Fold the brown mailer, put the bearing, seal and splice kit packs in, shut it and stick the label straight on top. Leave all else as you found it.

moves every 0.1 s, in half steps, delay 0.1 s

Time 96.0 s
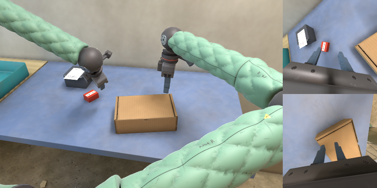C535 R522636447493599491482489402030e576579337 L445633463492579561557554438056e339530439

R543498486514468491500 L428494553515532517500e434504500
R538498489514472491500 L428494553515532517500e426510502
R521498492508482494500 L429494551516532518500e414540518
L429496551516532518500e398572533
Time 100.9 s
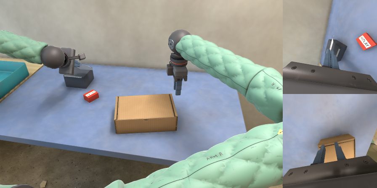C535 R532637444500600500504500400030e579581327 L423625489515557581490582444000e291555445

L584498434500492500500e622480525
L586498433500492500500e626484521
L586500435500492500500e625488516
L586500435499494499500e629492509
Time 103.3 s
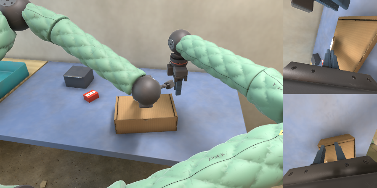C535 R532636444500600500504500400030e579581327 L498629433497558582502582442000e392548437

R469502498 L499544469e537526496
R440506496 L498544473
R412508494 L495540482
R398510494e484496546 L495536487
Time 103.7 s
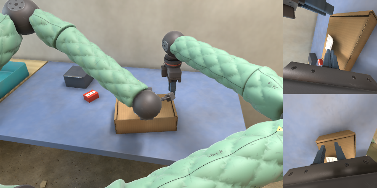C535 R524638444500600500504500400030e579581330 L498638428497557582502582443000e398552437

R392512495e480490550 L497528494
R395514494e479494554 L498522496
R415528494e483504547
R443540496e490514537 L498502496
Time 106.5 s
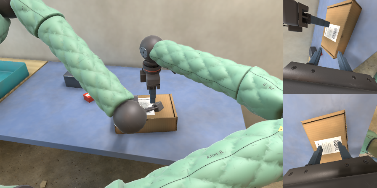C535 R508634435499600507504507400050e578579328 L486630407497558582502582442050e398534423

R587454519e506504479
R571460515
R541474509
hold
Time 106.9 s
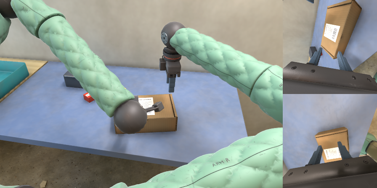C535 R525626438499600506504506400050e580578322 L486631408497558582502582442050e398534424

hold
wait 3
R496496499 L497498497
hold
L497496497
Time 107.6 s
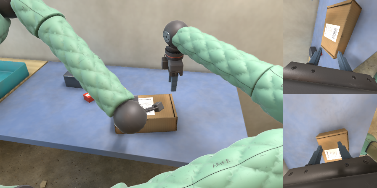C535 R525625438499600506504506400050e580579322 L486630407497558582502582442050e398534424

hold
hold
hold
hold
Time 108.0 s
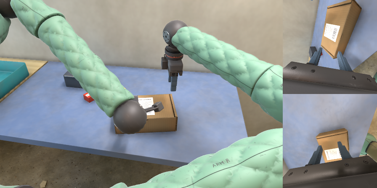C535 R525625438499600506504506400050e580578322 L486630407497558582502582442050e398534423

hold
hold
hold
hold
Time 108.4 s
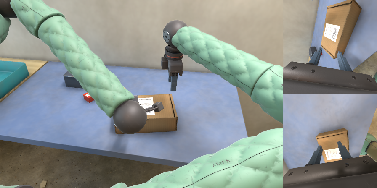C535 R525625438499600506504506400050e580578322 L486630407497558582502582442050e398534423

done
